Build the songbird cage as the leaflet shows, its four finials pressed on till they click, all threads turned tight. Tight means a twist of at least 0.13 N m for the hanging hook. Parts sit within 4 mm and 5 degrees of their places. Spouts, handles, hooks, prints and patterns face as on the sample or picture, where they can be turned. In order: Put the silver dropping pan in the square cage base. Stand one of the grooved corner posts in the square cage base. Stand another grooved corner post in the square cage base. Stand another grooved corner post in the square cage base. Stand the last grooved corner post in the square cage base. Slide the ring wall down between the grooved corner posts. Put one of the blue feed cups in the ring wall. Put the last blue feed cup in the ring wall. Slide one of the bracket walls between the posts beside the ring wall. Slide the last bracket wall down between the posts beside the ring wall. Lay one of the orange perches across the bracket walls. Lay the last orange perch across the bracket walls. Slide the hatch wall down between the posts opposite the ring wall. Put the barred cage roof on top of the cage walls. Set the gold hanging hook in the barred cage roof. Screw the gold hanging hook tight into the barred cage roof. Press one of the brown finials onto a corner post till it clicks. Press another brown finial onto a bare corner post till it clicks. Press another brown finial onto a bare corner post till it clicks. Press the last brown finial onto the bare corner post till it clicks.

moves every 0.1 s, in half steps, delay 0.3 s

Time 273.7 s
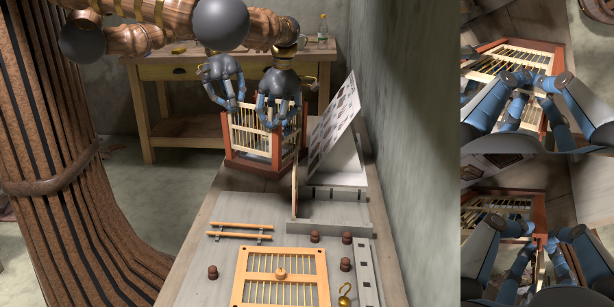C527 R529621539491599506403493477024t500481676i512519672m499525678r485510675e493529443 L494614561521597487405517473000t500500674i508496678m504485680r493489674e407542494

Rt500518487i478484482r547487466
Rt500508494m504463471r559483460
hold
hold
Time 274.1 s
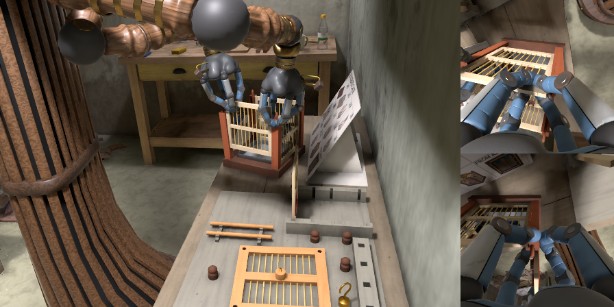C527 R532621538491599506403493479003t500495668i505507669m497518676r464518682e493528443 L492614562521597488405517472000t500500674i508496678m502485680r493489674e407542494

hold
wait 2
Rt500508494i481495484m499466475r555480464
R527498481t500503497i488496490m499473481r548480472
Rt500497501i495496496m499480488r541480479
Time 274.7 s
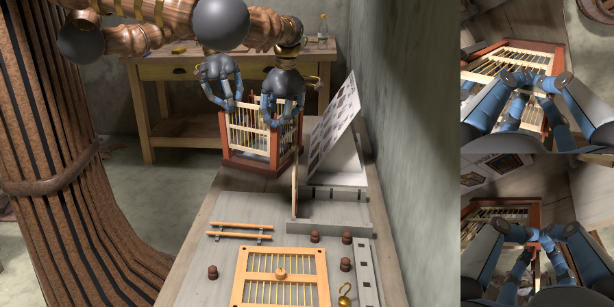C527 R532621538492600505402493479005t500493669i505505669m501518676r465520682e493528443 L492614562521597488405517472000t500500674i508496678m503485680r493489674e406542494

Rt500492504i503497501m498489494r533479486
Rt500488506i511498506m497497499r524478492
Rt500488507i515500508m496505502r521474495
Rt500497502i506501503m497498499r530472491
Rt500513492i484500488m498481487r550472477
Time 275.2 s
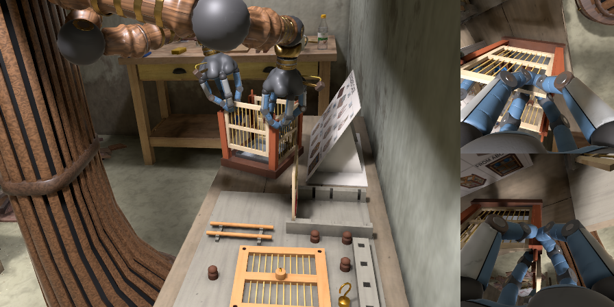C527 R533621537492600505402493479012t500484673i509501671m502516675r460528682e493528443 L491614563520597488405516473000t500500674i508496678m503485680r493489674e406542494

Rt500525483i466500473m499466474r565472461
Rt500521485m499471476r566472458
Rt500512492i477502483m499480484r563472463
Rt500506496i484501489m501491493r554472471
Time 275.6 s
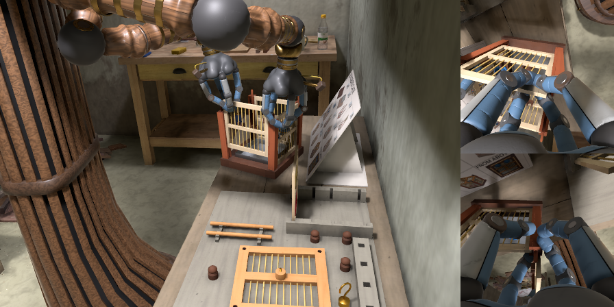C527 R533621537492600505403493478000t500489670i510499670m500507670r458528682e493528443 L491614563520597488405516473000t500500674i508496678m503485680r493489674e406542494

Rt500501500i492500495m502501501r543471480
Rt500496503i500499500m502508506r534471487 L481496516
Rt500491505i508500504m502516509r525471492
Rt500488505i512500506m502521511r520471495
Rt500496502i503500502m501513508r529471491
